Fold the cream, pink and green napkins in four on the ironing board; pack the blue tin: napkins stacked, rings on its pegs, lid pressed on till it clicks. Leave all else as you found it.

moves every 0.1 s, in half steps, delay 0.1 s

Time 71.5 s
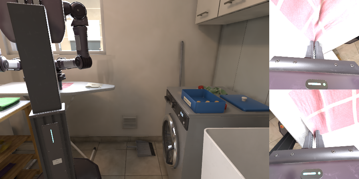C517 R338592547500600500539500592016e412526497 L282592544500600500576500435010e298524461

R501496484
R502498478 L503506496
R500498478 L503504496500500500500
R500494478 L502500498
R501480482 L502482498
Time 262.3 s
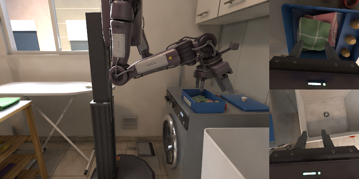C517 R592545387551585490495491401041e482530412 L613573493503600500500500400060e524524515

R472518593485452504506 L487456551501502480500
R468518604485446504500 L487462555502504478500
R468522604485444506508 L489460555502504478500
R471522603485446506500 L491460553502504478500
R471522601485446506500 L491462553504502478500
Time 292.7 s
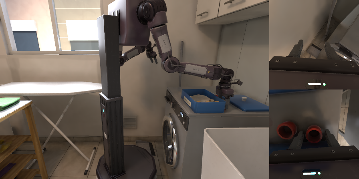C517 R645596467510599500501500400060e550526462 L553544627541585533552508415060e464530556

R498496500500500500477
hold
R498498500
hold
hold
hold
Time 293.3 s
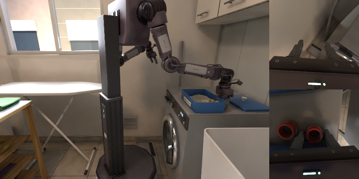C517 R645596467510600500501500400049e550526462 L553544627541585533552508415060e464530556

hold
hold
R498498500500500498492
hold
R496498499500500500500
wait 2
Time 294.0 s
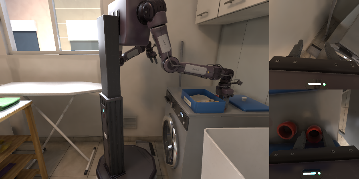C517 R645596467510599500501500400044e550526462 L552544627541585533552508415060e464530556

hold
hold
hold
R496496499
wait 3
R498462500
R498428500
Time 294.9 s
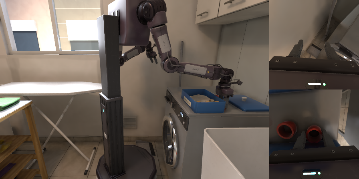C517 R644595467510599500501500400044e549526462 L553544627541585533552508415060e464530556

R496414499
R492418499
R483430493
R470448487
R449468475
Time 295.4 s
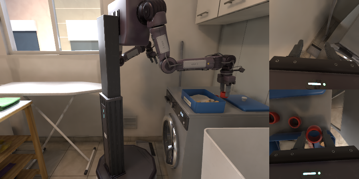C517 R642575465511599500501500400044e547527462 L552544627541585533552508415060e464530556

R435488467
R438506469
R455518478
R478530488
R492538497
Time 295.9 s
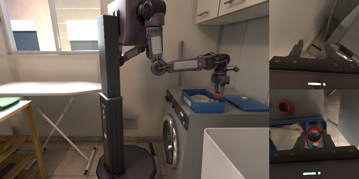C517 R629575458510599500501500400044e534530462 L552544627541585533552508415060e464530556

R498540500
R498538500
R498536500
R496534499500500500510
R496520501500500500505
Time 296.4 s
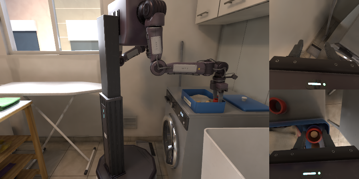C517 R629586458510599500501500400044e532530462 L552544627541585533552508415060e464530556

R497506504
hold
hold
R498498500
hold
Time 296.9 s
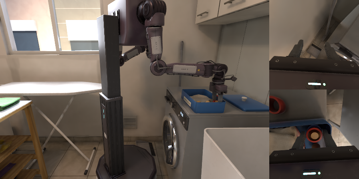C517 R628588459510599500501500400049e532530461 L552544627541585533552508415060e464530556

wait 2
R498468500
R500436502
R503428509500500498500
R511438520501500496505
R529460547502500490500
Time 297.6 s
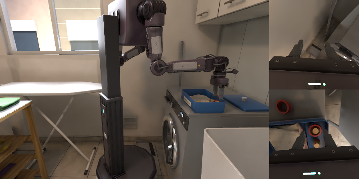C517 R629576460511599500501500400049e533530462 L552544627541585533552508415060e464530556

R545480572503500484509
R552492586505500483500
R554498586505500485509
R547514569501500492500
R537536545499500504500
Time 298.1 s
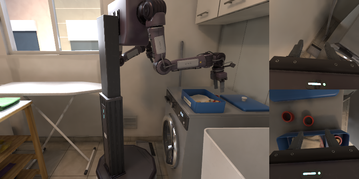C517 R642572480524597503501503400060e539529464 L553544627541585533552508415060e464530556

R529558523497500516500
R521568506496500524500
R510544500497500518500
hold
R496498499
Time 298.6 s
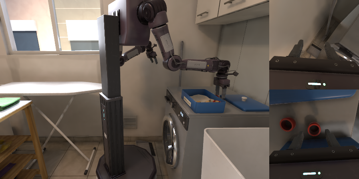C517 R649586485510600500501500400060e554524467 L553544627541585533552508415060e464530556

hold
hold
R498520502
R500540500
R500546500
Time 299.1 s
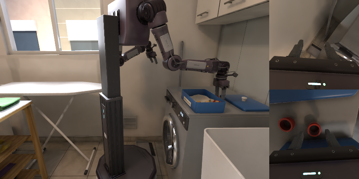C517 R648589485510600500501500400060e554524467 L552544627541585533552508415060e464530556

R498540500
R496524499
hold
hold
R498498500500500500477
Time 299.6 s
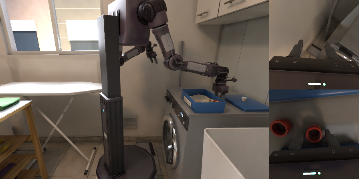C517 R648596485510599500501500400060e556523467 L552544627541585533552508415060e464530556

hold
hold
hold
hold
hold
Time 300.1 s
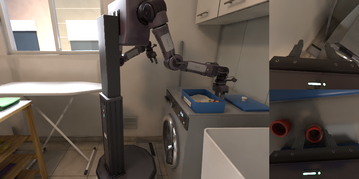C517 R649596485510600500501500400045e556523467 L553544627541585533552508415060e464530556

hold
hold
R498498500500500498492
hold
R496498499500500500500
hold
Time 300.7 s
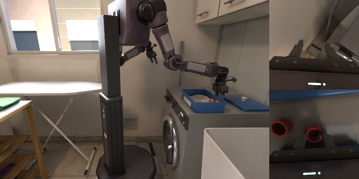C517 R648596485510599500501500400044e555523467 L552544627541585533552508415060e464530556

R498498500
R498492500
R500460500
R498426500
R496412499
R490414496
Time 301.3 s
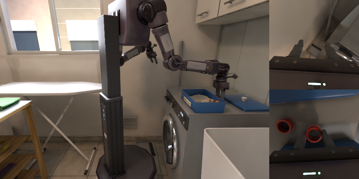C517 R649588485511599500501500400044e554524467 L553544627541585533552508415060e464530556

R478430486
R464450474
R446474458
R430490448
R421498442
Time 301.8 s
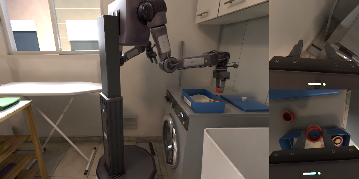C517 R641572479511599500501500400044e546527464 L553544627541585533552508415060e464530556

R421500442
R421500442
R424502445
R437510453
R451518465
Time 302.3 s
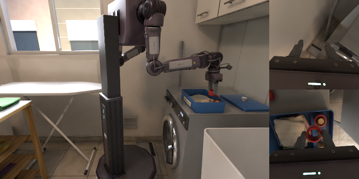C517 R620572463511599500501500400044e525530463 L552544627541585533552508415060e464530556

R473530481
R489538492
R498540498
R500538500
R498538500
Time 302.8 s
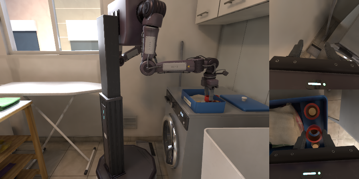C517 R614580458510599500501500400044e518530463 L552544627541585533552508415060e464530556

R496534499500500500510
R498520502500500500505
R499506504
R498500502
hold
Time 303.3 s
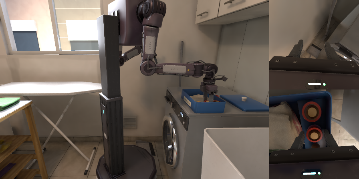C517 R614588458510599500501500400049e518530462 L552544627541585533552508415060e464530556

hold
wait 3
R498470500
R500440502
R503432507
R508440513500500498503
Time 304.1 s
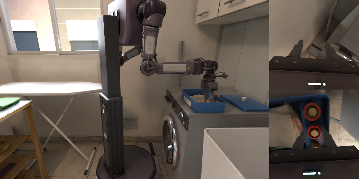C517 R614581459510599500501500400049e518530463 L553544627541585533552508415060e464530556

R527460535501500496500
R545478558499500492504
R556490574500500490500
R560496579500500490500
R560496579500500490500
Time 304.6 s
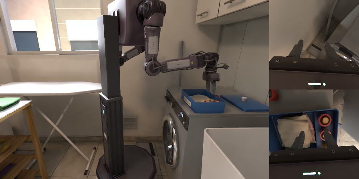C517 R623572471515599500501500400053e525530461 L552544627541585533552508415060e464530556

R558494579502500488504
R558494579502500488500
R558496579500500490500
R560496577500500490500
R556500574502500488503
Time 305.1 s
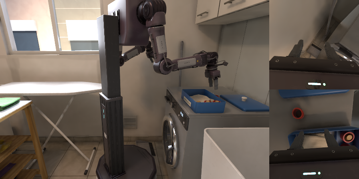C517 R640572493525597500501499400057e542528461 L552544627541585533552508415060e464530556

R547518559
R536538537501500494500
R528558517e531488511
R517566505
R508544499
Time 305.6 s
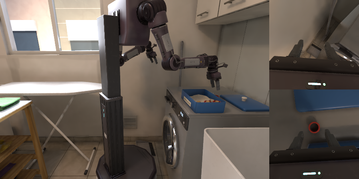C517 R652580507531595500500500400060e554524467 L552544627541585533552508415060e464530556

R500514498
hold
R496498499
R498502500
R502520498
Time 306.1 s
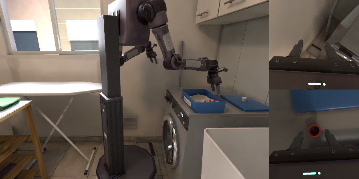C517 R654585507531595500500500400060e555523467 L552544627541585533552508415060e464530556

R506540499
R504546499
R500540500
R498522500
hold
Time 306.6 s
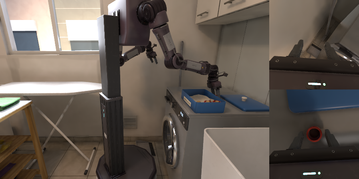C517 R655595507531595500501500400060e557522469 L553544627541585533552508415060e464530556

hold
R496498497500500500477
hold
hold
hold
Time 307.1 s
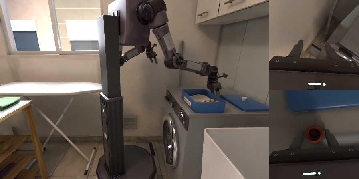C517 R655596506531595500501500400059e558522469 L552544627541585533552508415060e464530556

R498498500
hold
R498498500500500500492
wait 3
Re514494486
Re520490475
